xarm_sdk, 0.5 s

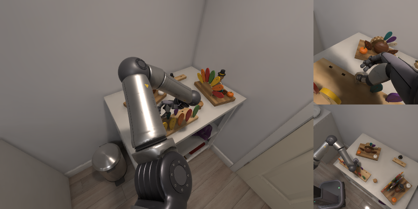R 136 -508 947, 36 35 -87, 70 -72 0, 18, tips 12 24 105, 20 55 105, 6 55 105, -9 34 55. Base. Head -78 45. Camera 67 -82 1455, 15 -69 -71, -98 -21 0
arm.set_servo_cartesian([136.0, -507.5, 947.3, -179.8, -30.1, 44.0])
arm.set_gripper_position(190)
arm.move_thumb(12.4, 24.2, 104.7)
arm.move_index(20.3, 54.8, 105.3)
arm.move_middle(5.8, 54.8, 105.2)
arm.move_ring(-8.7, 34.1, 55.0)
base.move(0.0, 0.0, 0.0)
head.move(-77.8, 45.0)

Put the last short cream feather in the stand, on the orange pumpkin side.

arm.set_servo_cartesian([134.7, -508.7, 925.4, -179.8, -30.0, 44.0])
arm.set_gripper_position(193)
arm.move_thumb(12.5, 23.6, 104.7)
arm.move_middle(5.8, 54.9, 105.2)
arm.move_ring(-8.6, 34.1, 55.1)
